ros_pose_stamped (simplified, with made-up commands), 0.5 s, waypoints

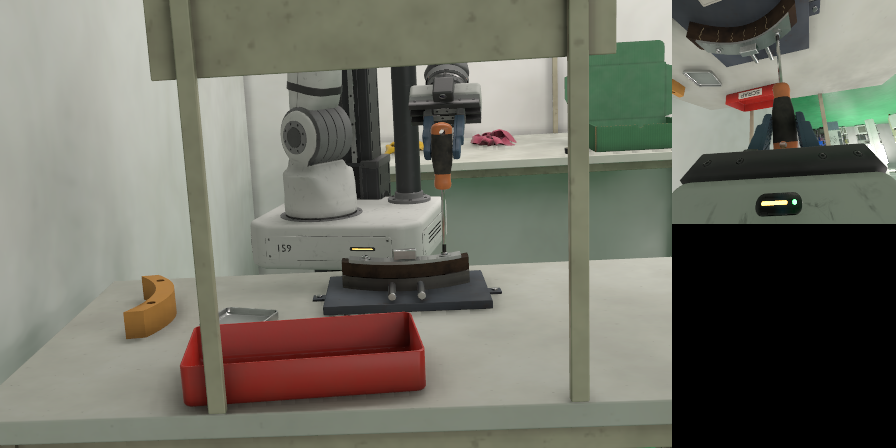R 385 311 1075, 75 6 -66, -8 100 0, 33. Camera 1737 568 1255, -93 -30 -21, -29 95 -6
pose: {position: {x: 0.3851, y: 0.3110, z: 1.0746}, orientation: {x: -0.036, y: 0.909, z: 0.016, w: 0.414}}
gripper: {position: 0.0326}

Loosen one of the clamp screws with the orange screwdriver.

pose: {position: {x: 0.3850, y: 0.3095, z: 1.0776}, orientation: {x: -0.135, y: 0.904, z: 0.056, w: 0.402}}
gripper: {position: 0.0001}
